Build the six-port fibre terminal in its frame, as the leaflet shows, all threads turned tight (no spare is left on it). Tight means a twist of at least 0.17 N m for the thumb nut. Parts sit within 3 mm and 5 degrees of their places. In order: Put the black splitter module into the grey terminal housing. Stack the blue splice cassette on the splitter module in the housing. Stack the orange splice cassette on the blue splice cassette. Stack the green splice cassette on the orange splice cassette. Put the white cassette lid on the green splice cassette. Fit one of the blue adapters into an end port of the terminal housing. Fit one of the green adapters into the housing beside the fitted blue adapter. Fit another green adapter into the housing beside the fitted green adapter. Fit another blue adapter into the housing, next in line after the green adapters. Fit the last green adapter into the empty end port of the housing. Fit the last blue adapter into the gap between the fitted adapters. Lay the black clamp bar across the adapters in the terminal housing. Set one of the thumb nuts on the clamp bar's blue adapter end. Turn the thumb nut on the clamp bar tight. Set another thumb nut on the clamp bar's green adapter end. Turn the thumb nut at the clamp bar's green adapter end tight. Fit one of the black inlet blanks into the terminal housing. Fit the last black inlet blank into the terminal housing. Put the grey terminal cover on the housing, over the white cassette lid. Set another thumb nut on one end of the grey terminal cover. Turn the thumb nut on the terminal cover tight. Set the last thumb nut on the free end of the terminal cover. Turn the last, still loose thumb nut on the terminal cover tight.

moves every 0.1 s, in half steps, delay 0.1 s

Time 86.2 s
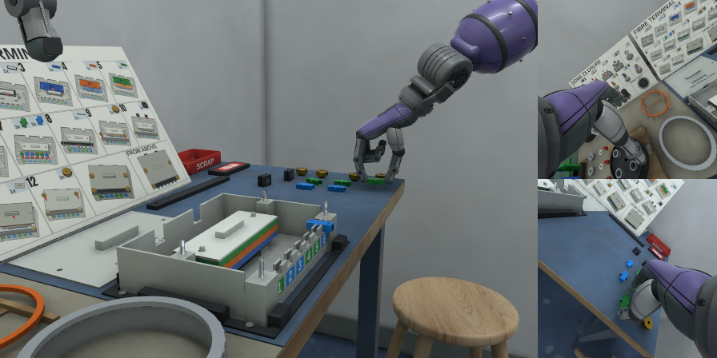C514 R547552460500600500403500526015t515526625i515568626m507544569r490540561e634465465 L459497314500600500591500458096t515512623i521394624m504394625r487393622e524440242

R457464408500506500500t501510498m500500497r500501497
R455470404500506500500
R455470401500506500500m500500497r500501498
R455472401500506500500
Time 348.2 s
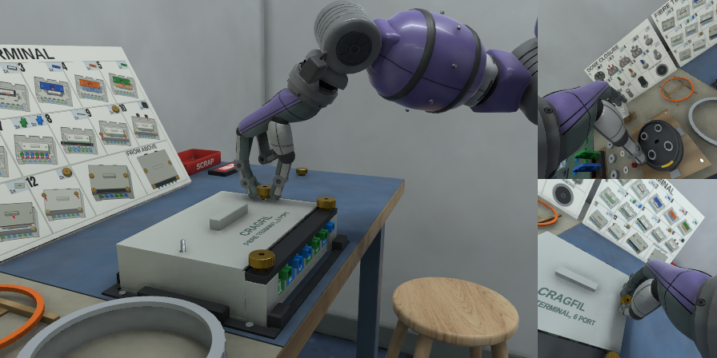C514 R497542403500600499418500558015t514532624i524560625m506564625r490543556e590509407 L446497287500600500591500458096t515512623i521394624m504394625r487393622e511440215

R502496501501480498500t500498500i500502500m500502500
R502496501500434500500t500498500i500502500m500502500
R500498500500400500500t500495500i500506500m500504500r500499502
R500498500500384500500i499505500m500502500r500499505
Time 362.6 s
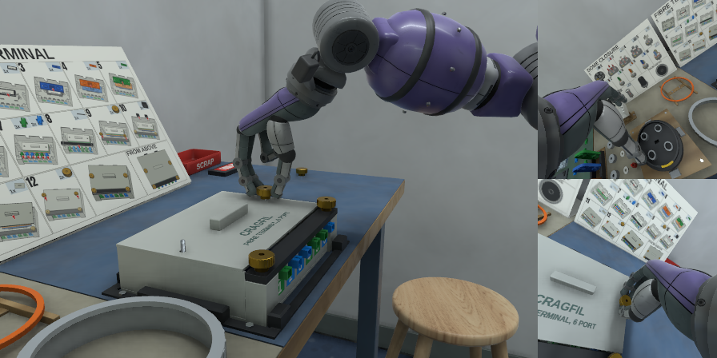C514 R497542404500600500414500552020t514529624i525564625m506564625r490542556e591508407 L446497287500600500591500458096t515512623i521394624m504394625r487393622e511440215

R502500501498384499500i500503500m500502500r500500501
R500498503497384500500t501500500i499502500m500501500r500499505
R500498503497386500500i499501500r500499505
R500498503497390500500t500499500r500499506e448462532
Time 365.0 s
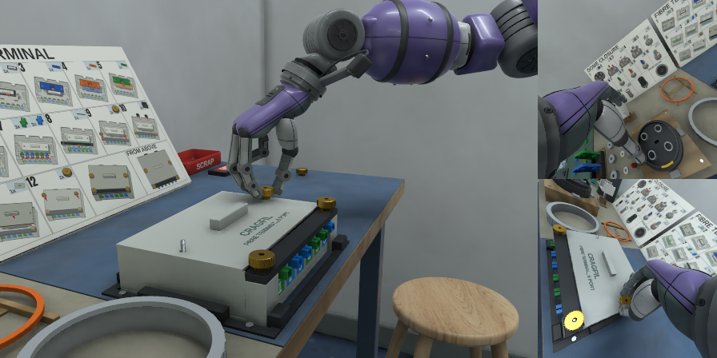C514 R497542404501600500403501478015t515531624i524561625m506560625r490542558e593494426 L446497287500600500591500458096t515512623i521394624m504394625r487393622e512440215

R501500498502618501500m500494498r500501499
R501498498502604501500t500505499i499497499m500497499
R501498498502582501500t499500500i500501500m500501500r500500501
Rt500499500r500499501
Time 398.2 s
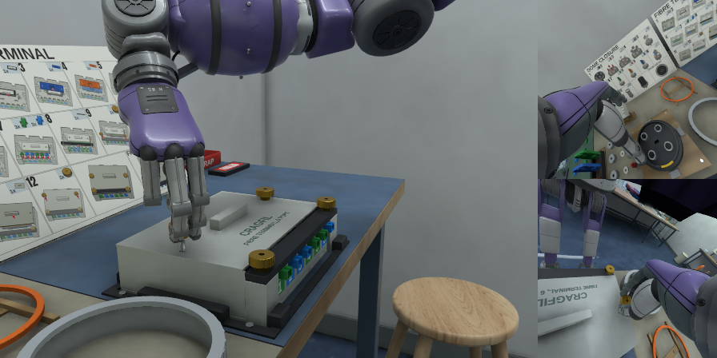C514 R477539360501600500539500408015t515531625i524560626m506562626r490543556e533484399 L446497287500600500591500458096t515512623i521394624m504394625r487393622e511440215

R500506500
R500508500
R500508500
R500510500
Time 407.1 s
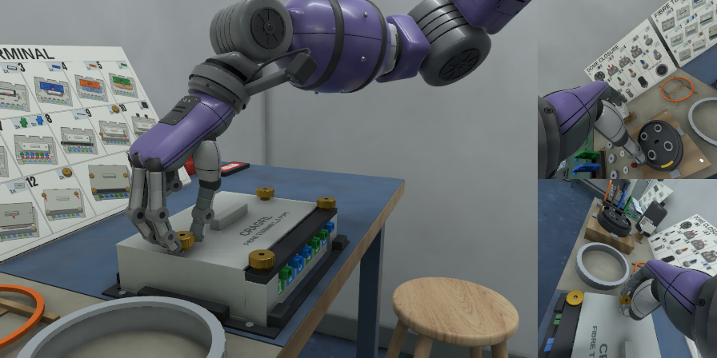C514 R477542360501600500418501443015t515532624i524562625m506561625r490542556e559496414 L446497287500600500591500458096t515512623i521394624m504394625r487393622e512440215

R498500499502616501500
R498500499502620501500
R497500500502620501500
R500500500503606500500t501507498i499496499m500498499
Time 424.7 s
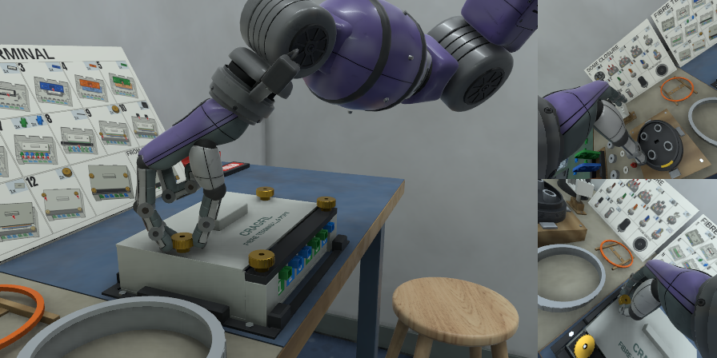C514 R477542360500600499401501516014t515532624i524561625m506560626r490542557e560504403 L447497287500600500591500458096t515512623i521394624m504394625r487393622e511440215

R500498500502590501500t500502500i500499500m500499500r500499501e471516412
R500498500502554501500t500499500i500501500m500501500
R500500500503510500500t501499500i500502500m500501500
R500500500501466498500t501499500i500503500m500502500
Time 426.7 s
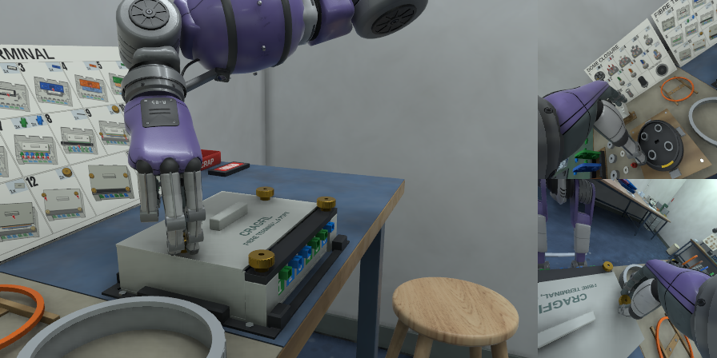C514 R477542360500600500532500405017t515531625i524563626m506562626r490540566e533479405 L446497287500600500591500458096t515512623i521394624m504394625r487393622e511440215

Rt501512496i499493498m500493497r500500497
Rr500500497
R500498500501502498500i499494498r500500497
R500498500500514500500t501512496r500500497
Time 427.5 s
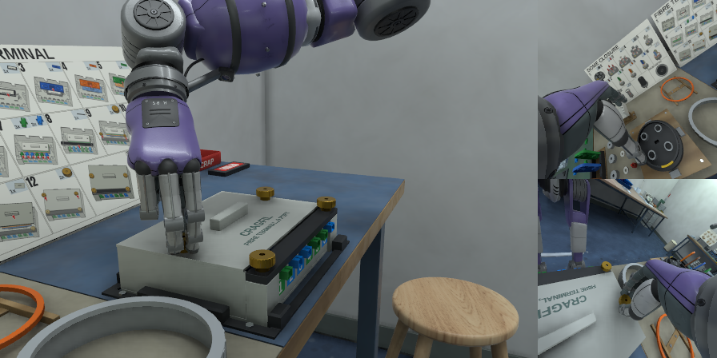C514 R477542360500600501515501401015t515532624i524562625m507562625r490541559e536480409 L446497287500600500591500458096t515512623i521394624m504394625r487393622e512440215

R502500501499608502500t501511497m499495498r500501498
R500502500500604500500t502513496i499494498m499494497e566528530
R500502500500600500500t502514496m499493497r500501499
R500500500499606502500r500501499
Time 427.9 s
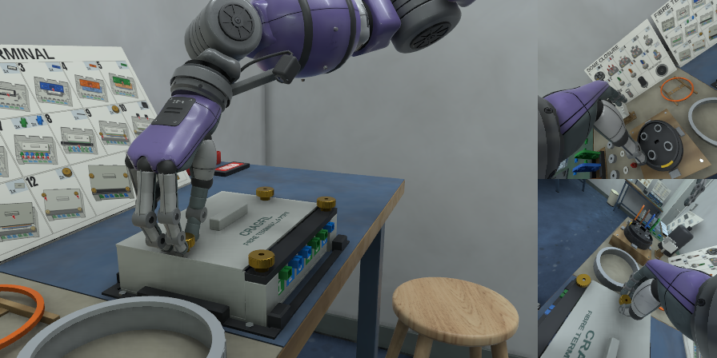C514 R477542360500600501445501417015t514532624i524562625m506562625r490542556e550485420 L446497287500600500591500458096t515512623i521394624m504394625r487393622e512440215

R500500500499612502500m500494498
R498500499499616502500i498494498
R497500500502618501500
R497500500502618501500
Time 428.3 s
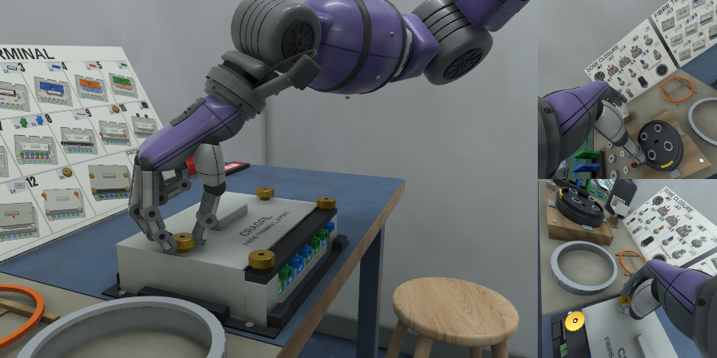C514 R477542360500600499403500478014t514532624i524562625m506562625r490543555e559496414 L446497287500600500591500458096t515512623i521394624m504394625r487393622e511440215

R497500500503618500500
R499500502501608498500t501508498i499497499m500497499e471530396
R499500502503586500500t500501500i500499500m500500499
R499500502503550500500t500499500i500501500m500501500
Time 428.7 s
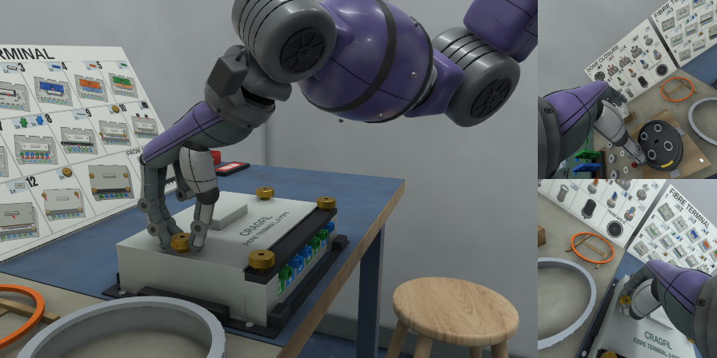C514 R477542360500600499416500554015t514531625i524562625m506561625r490543555e557506393 L446497287500600500591500458096t515512623i521394624m504394625r487393622e511440215

R500500500501506498500i500502500m500502500
R500502500501460498500t501499499i500503500m500503500
R500502500501418498500t501499499i500503500m500503500e521482582
R502502501501394498500t501496499i500504500m500505500r500499503
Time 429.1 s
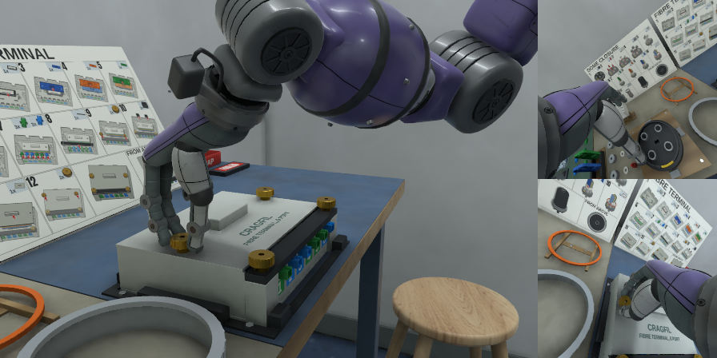C514 R477542360499600500422500562020t514529625i524564625m506563625r490543555e556507390 L446497287500600500591500458096t515512623i521394624m504394625r487393622e511440215

R502500501500384500500t501496500r500497506
R502500501498382499500i500502500r500497507
R500500500498380499500t500499500r500499506
R500500500498384499500t500501500r500500504
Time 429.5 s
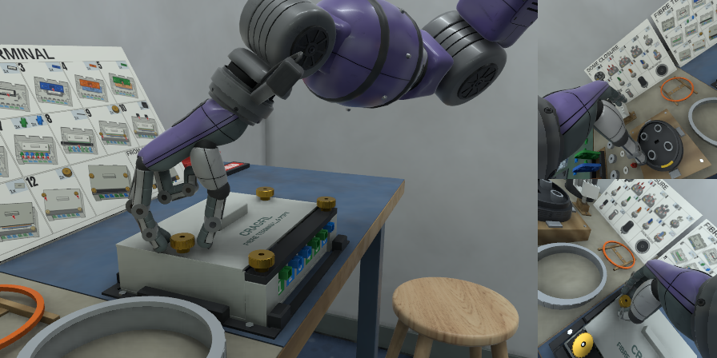C514 R477542360500600501400500491028t515525624i524567625m506568625r490540561e559499410 L446497287500600500591500458096t515512623i521394624m504394625r487393622e511440215

R502500501498392499500
R500498503497398497500r500500502e449434528
R497498503497398497500
R496496502497400500500t500501500i500499500m500499500
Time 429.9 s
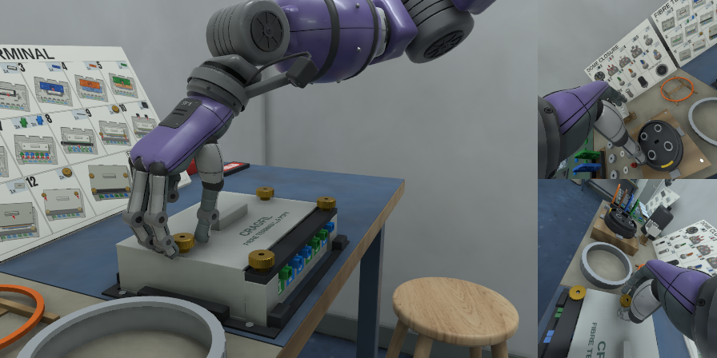C514 R477543360500600502436501423028t515525624i524568625m506568625r490540565e552485420 L446497287500600500591500458096t515512623i521394624m504394625r487393622e511440215

R498498499497392500500t500504500i500495500m500495500
R500498497498388499500t500504500
R500498497498402499500t500504500i500495500m500495500
R500498497500424497500t500504500i499500500m500495500
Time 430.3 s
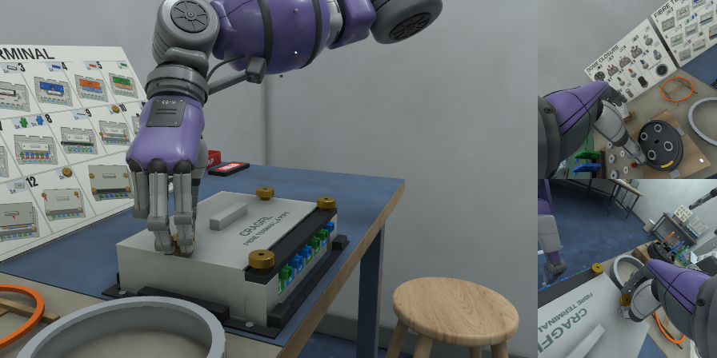C514 R477542360499600501503501400021t515529624i524565626m506564625r490540566e539480413 L446497287500600500591500458096t515512623i521394624m504394625r487393622e511440215

R500498500500456497500i500501500m500498500
Rt500501500i500498500
Rt500506498i500495499m500498498r500500499
Rt500510496i499493498m500495497r500500497
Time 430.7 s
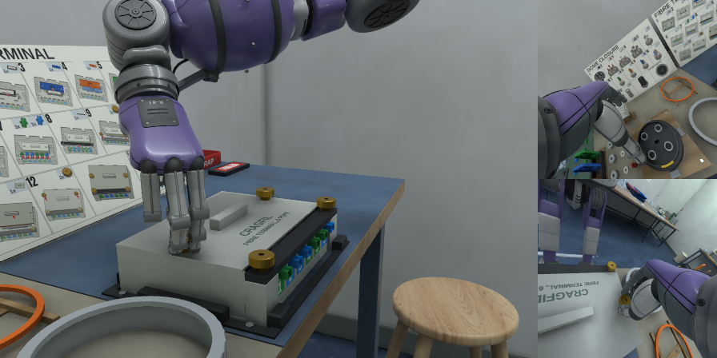C514 R477542360500600499538499408018t516530625i524564626m506562626r490540566e531477404 L446497287500600500591500458096t515512623i521394624m504394625r487393622e511440215

Rt501514496i499493498m500493497
R500500500502512501500t502521492i498489496m500489495r500500497
R500500500502530501500t502522492i498489496m500489495r500500497e522502531
R502500501500552500500i498489496
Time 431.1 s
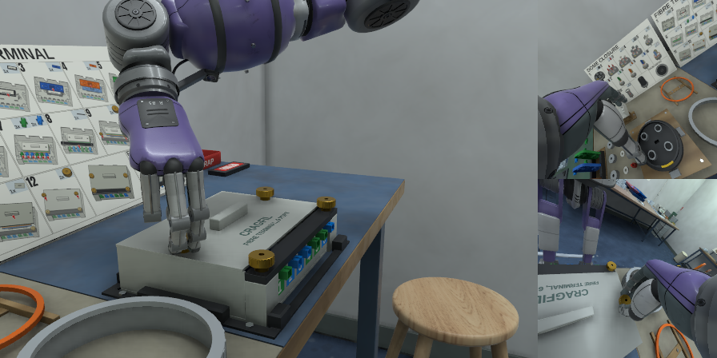C514 R477542360500600500536500407014t516532624i524562625m506561625r490540563e531478404 L446497287500600500591500458096t515512623i521394624m504394625r487393622e511440215

R502498501500572500500r500500497
R500500500500584500500t503523491i498488496m500489495
R500500500499588502500t504526489i497487495m499487494r500501497
R500500500499590502500t504529487i497485494m499485493
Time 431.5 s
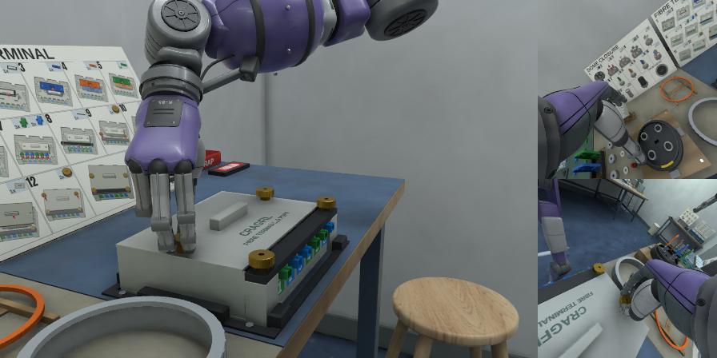C514 R477542360500600501491501400013t514533623i524561625m506561624r490540559e540480414 L446497287500600500591500458096t515512623i521394624m504394625r487393622e512440215

R500500500499588502500t505531486r500501498
R500498500499586502500i497484494r500501498
R500500500499588502500r500501499
R498500499500586500500
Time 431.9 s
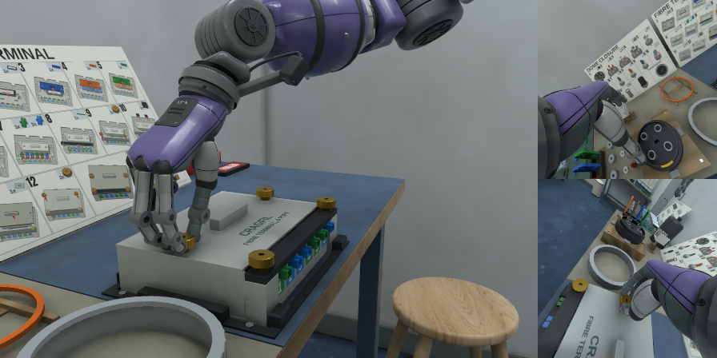C514 R477542360500600501435501424012t515533623i524561625m505560624r490542557e551483422 L446497287500600500591500458096t515512623i521394624m504394625r487393622e512440215

R498500499500588500500
R497500500500588500500
R497500500500588500500
R497500500502588501500e499546438
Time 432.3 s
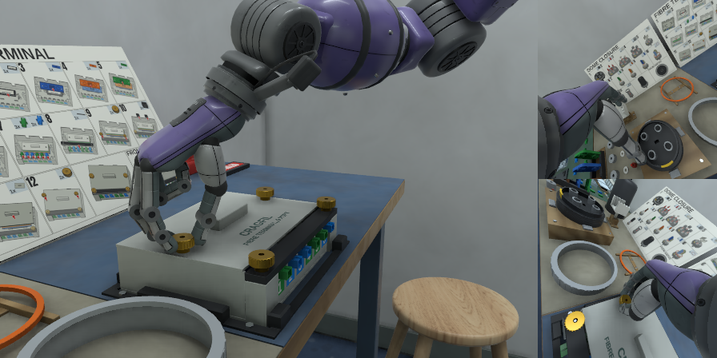C514 R477542360500600500403500475013t515533623i524561625m505560624r490542556e557493416 L446497287500600500591500458096t515512623i521394624m504394625r487393622e512440215

R497500500502588501500
R497500500502588501500
R499500502501588498500
R499498502501578498500e473518426
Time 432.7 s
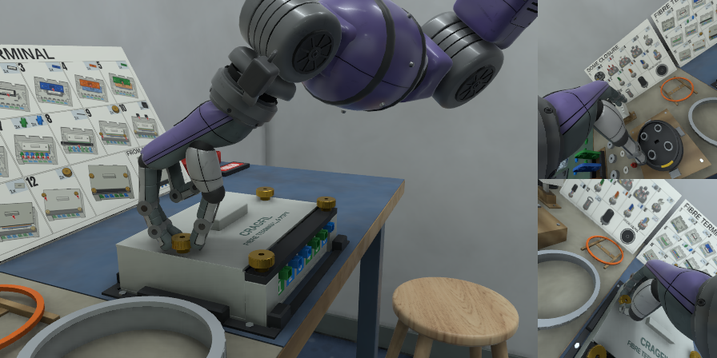C514 R477542360499600499407500536013t515533624i524560625m505560624r490542556e556502402 L446497287500600500591500458096t515512623i521394624m504394625r487393622e511440215

R499500502501564498500
R499500502503540500500
R499498502501518498500
hold
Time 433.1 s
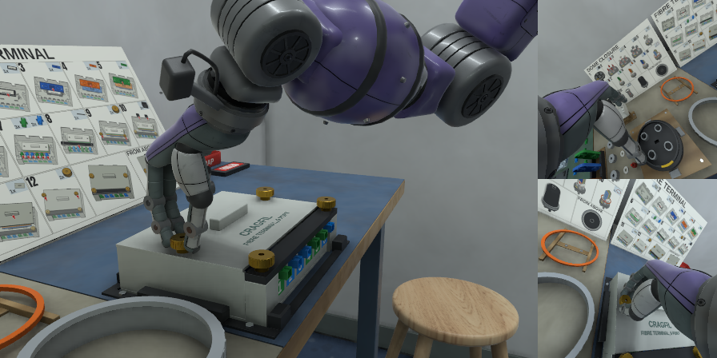C514 R477542359499600499431500573013t515533624i524560625m505560624r490542556e553505390 L446497287500600500591500458096t515512623i521394624m504394625r487393622e511440215

hold
Rt503520493i498491497m500492497r500501500
R499500502501496498500t500503499i500498499m500498499r500501500
R499500502501492498500t500499500i500501500m500501500r500499500
R499500502501490498500t500499500i500502500m500501500r500499500
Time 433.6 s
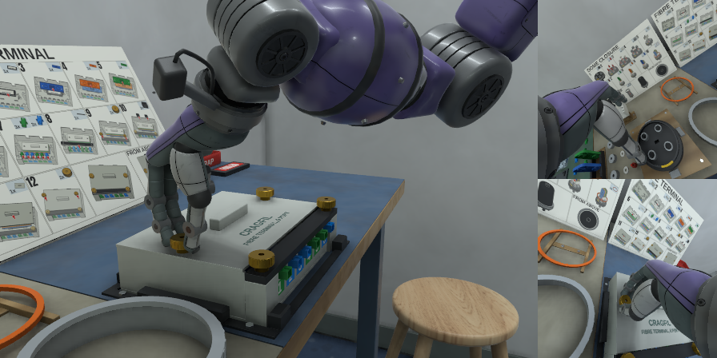C514 R477542360499600500432500574014t514531624i524561625m505561625r490543556e552505389 L446497287500600500591500458096t515512623i521394624m504394625r487393622e512440215

R499500502501486498500t500499500i500502500m500502500
R500500500501474498500i500503500m500503500
R500502500500454500500t500496499i500504500m500506500r500499503
R502502501498422499500i500504500m501504500r500499505e521478579
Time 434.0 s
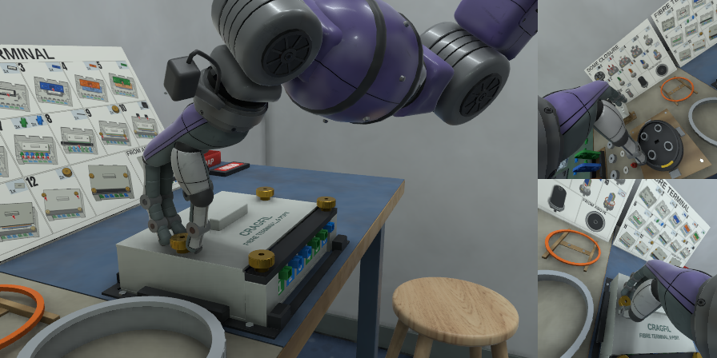C514 R477542360500600500425500566020t515528624i524563625m505563625r490542556e553505392 L446497287500600500591500458096t515512623i521394624m504394625r487393622e511440215

R502502501498398499500t500496500m501503500r500498506
R500498503500388500500t500499501r500499506
R500500500498384499500e506438593
R501500498498384499500
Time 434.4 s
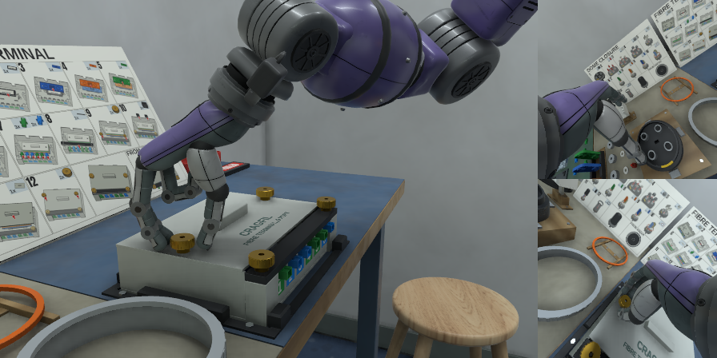C514 R477542360500600501400500509028t514524624i524567625m506568625r490540563e557499409 L446497287500600500591500458096t515512623i521394624m504394625r487393622e512440215

R502500501498388499500r500500501
R502500501496398499500
R497496503496404499500r500500501
R497498503498406499500
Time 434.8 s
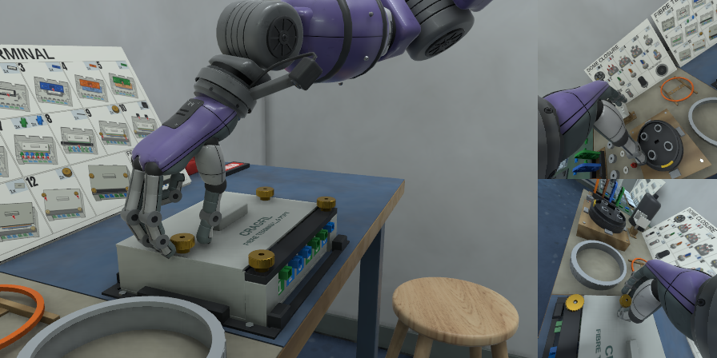C514 R477543360500600501423501436028t515525624i524567625m506568625r490540565e553485421 L446497287500600500591500458096t515512623i521394624m504394625r487393622e511440215

R497498500498404499500
R498498499498400499500t500506500i500496501m500496501
R498498499498394499500
R500498497498400499500t500505500i500495500m500495500
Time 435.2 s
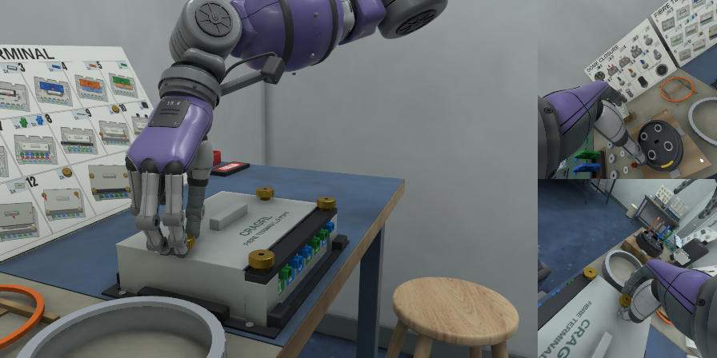C514 R477542360500600501480501402026t515526625i524567625m506567625r490540566e542479418 L446497287500600500591500458096t515512623i521394624m504394625r487393622e511440215

R500498497498420499500t500505500i500498500m500499500
R501498498498448499500t500502500
R501498498501476498500t501513496i499492498m500494497r500500499
Rt503525490i498485495m500487494r500500497
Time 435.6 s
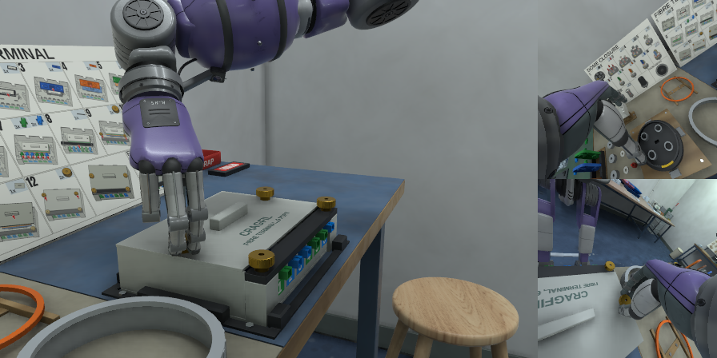C514 R477542360500600499536500407018t515531625i524564626m506564626r490540566e531476405 L446497287500600500591500458096t515512623i521394624m504394625r487393622e511440215

Rt504534484i497481493m499484492
R500500500500500500500t503526489i497486495m499488495r500500497
Rt503522491i497488495m499490496r500500497
hold
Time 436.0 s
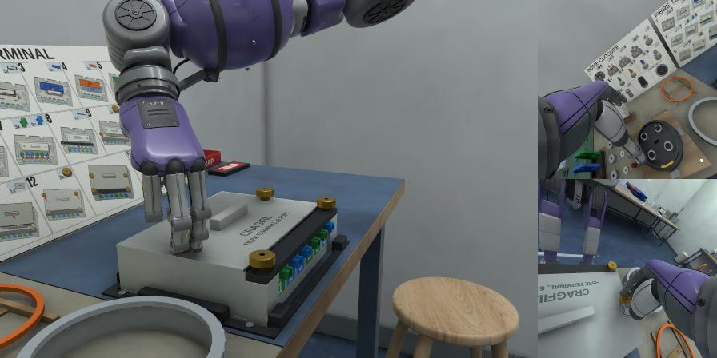C514 R477542360500600500539500408013t514533624i525561626m506562624r490540563e530476404 L446497287500600500591500458096t515512623i521394624m504394625r487393622e511440215

Rt504523491i497487495r500501497
R498498499500508500500
R498498499500524500500t504525490i497486495m500489495r500501497
R500498500500546500500
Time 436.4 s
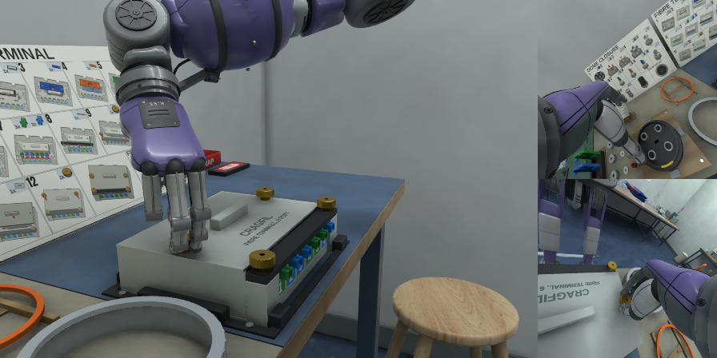C514 R477542360500600500537500407014t515533624i524562625m505561624r490541559e531476404 L446497287500600500591500458096t515512623i521394624m504394625r487393622e511440215

R500500500502568501500t503526489r500501498e549510561
R500500500500582500500i497485495
R500498500499588502500t503530487i497483494m500488495r500501499
R499498502499586502500t503531485i497482493m500486494r500501499
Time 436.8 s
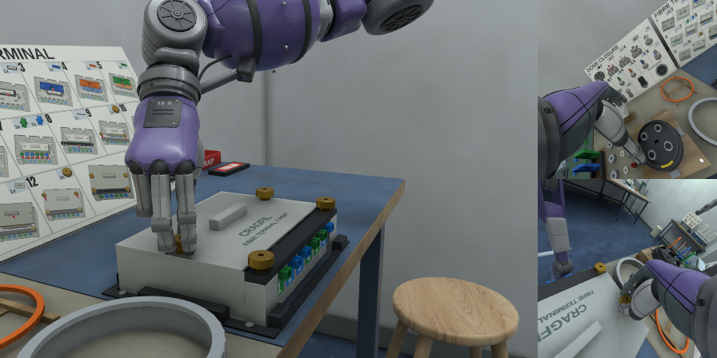C514 R477542360500600501495501400013t516533624i524562625m505561624r490542557e539478415 L446497287500600500591500458096t515512623i521394624m504394625r487393622e511440215

R499500502500586500500
R500500500500586500500
R500500500500588500500
R500500500499588502500
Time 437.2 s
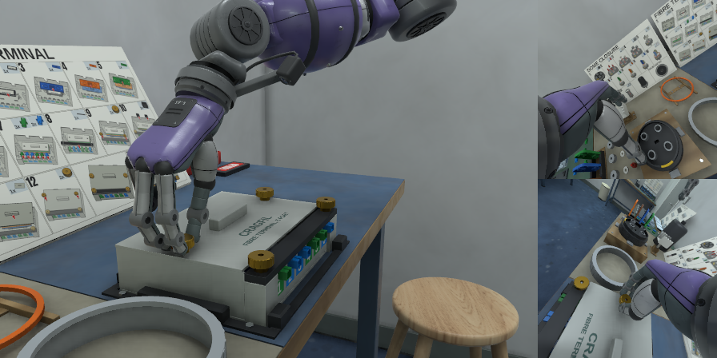C514 R477542360500600501439501421012t516534623i525561625m506561625r490543556e549480422 L446497287500600500591500458096t515512623i521394624m504394625r487393622e512440215

R499500502499588502500
R497500500500590500500
R496500502500590500500
R497500503502588501500
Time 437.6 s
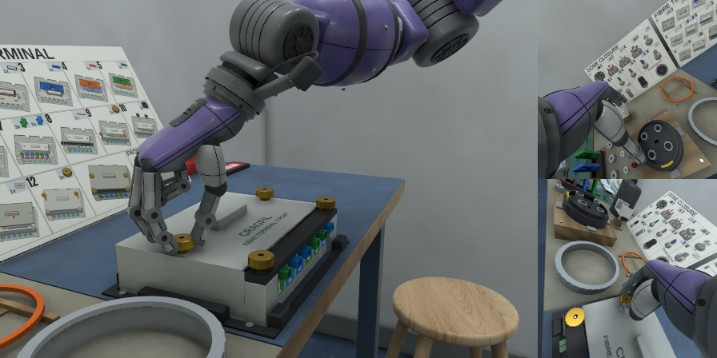C514 R477542359500600500404500471013t514533623i525561625m506561625r490543556e555490419 L446497287500600500591500458096t515512623i521394624m504394625r487393622e511440215

R497500503502586501500e491542436
R497498503503586500500
R497498503501590498500t510532486i496485494m499485493
R499498502500574500500
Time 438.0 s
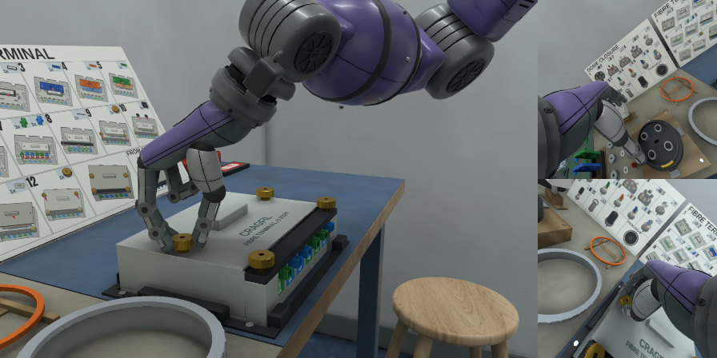C514 R477542359500600500405500531012t508533623i525559625m506562625r490543556e555499406 L446497287500600500591500458096t515512623i521394624m504394625r487393622e511440215

R499498502502548501500t514532486
R499498502503528500500
R499498504501520498500t516532486
R502500501500496500500
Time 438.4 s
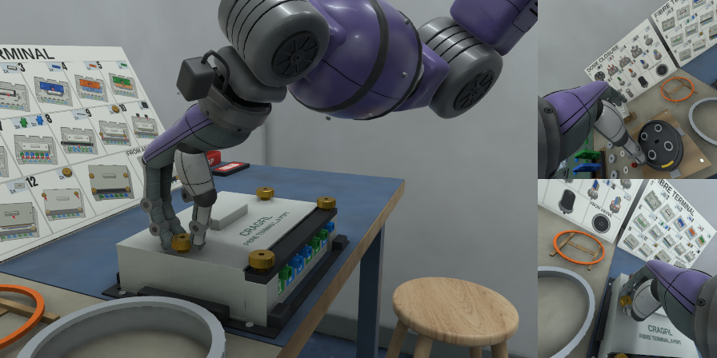C514 R477542359499600500424500565011t507534623i525558624m506561625r490543556e552503395 L446497287500600500591500458096t515512623i521394624m504394625r487393622e511440215

hold
hold
R499500502t515532485i496485493
hold
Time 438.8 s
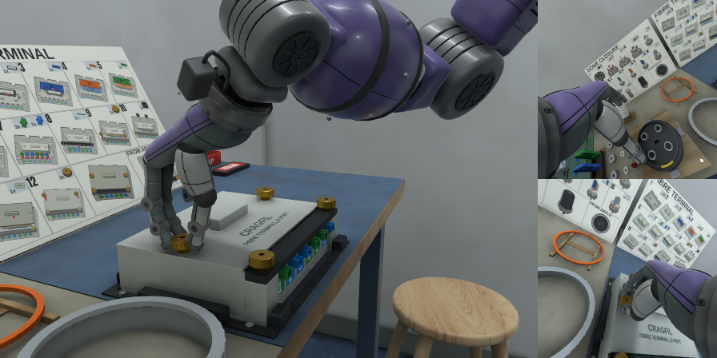C514 R477542359499600500423500564011t511533623i525558625m506561625r490543556e553503395 L446497287500600500591500458096t515512623i521394624m504394625r487393622e511440215

Rt511523491i497489496m500489495
Rt502507498i499497499m500497499
Rt499500500i500501500m500501500
Rt499499500i500502500m500501500
Rt500499500i500502500m500502500
Rt500499499i500502500m500502500
Ri500502500
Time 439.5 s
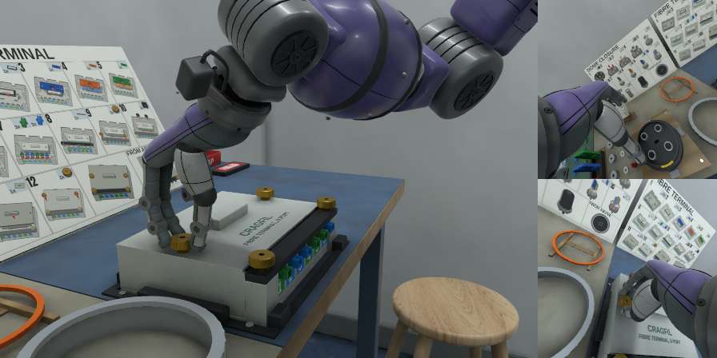C514 R477542360499600500423500564018t510530624i526561625m506564625r490543556e552503395 L446497287500600500591500458096t515512623i521394624m504394625r487393622e511440215

Ri500502500m500499500
R500500500500496500500t501496500i500505500m500502500r500499502
R500500500500482500500t503496501i499505500m500503500r500499505
R499500502501460498500t504497501r500499505
R499500502500428497500i499502500r500499506e514474568
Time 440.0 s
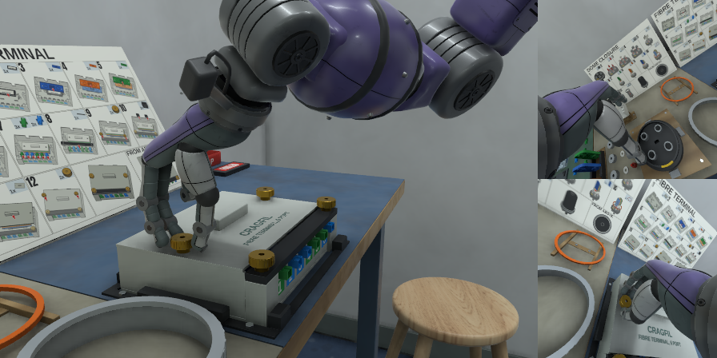C514 R477542360499600500420500560024t511527623i525566625m506566625r490542558e553503396 L446497287500600500591500458096t515512623i521394624m504394625r487393622e511440215

R499500502498402499500m501501500r500499505
R502500501498388499500t501500500r500499504
R502498501499388502500e503438585
R500496500497408500500
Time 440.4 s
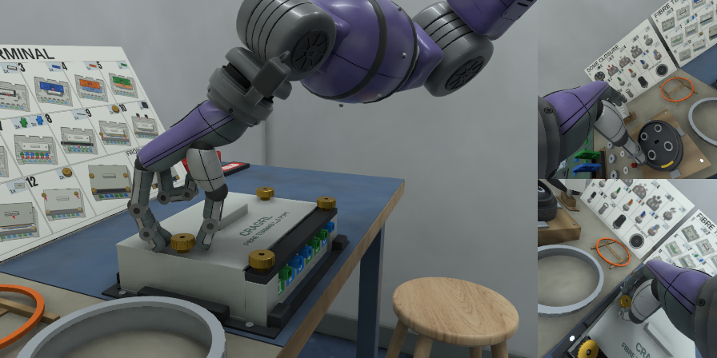C514 R477543360501600501400501503027t514526624i524568625m506568625r490541565e556496411 L446497287500600500591500458096t515512623i521394624m504394625r487393622e512440215

R499498502497436500500
R498500499497466500500
R500500500
hold
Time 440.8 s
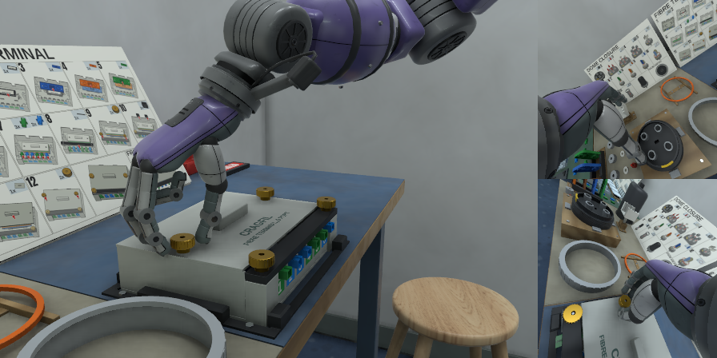C514 R477542360500600501411500455027t514526624i524568625m507568625r490540566e554487420 L446497287500600500591500458096t515512623i521394624m504394625r487393622e511440215

hold
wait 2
R502500501t501501500i499499500m500497500
Rt501504500i499497500m500495500
Rm500495500
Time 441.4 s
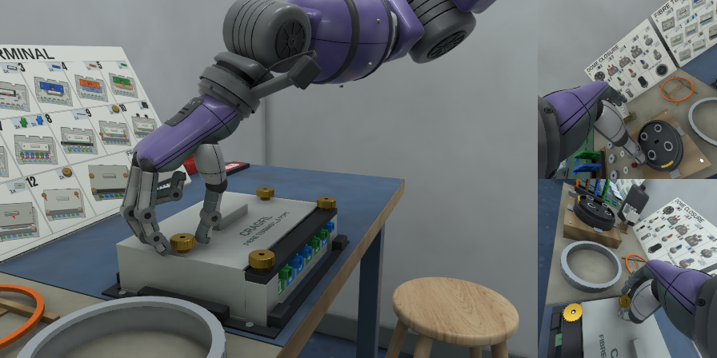C514 R477542360500600500411500455027t515526624i524568625m507567625r490540566e554487421 L446497287500600500591500458096t515512623i521394624m504394625r487393622e511440215

Ri500497501m500495500
Rt500503501i500497501m500495500
Ri500496500m500500499
Rt500498500i500494499m500501499
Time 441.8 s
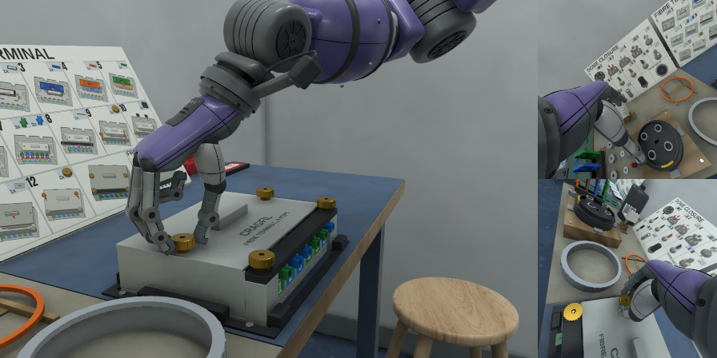C514 R477542360500600500411500455019t515529624i524564626m507562626r490540566e554487421 L446497287500600500591500458096t515512623i521394624m504394625r487393622e511440215

Ri500494500
Rt501514496i499495498m499493498r500500499
Rt502523493i498491496m499489496r500500497
Rt501520494
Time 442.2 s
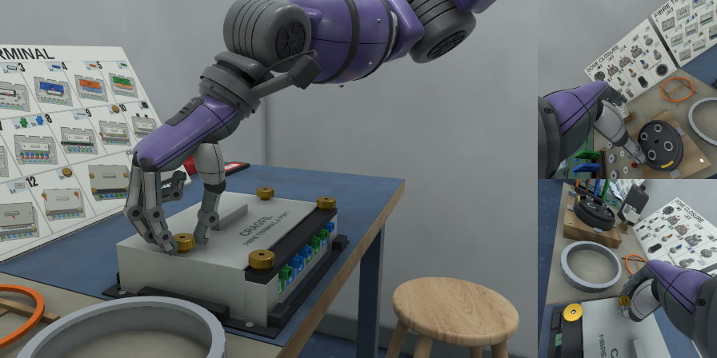C514 R477542360500600500411500455017t515530624i524561626m506562625r490540565e554487421 L446497287500600500591500458096t515512623i521394624m504394625r487393622e511440215

Rt501520494i498490497r500500497
R500500500500502500500t501522492i498488496m500489495r500500497
R500500500500514500500t502524491m500488495
R500500500500530500500r500501497
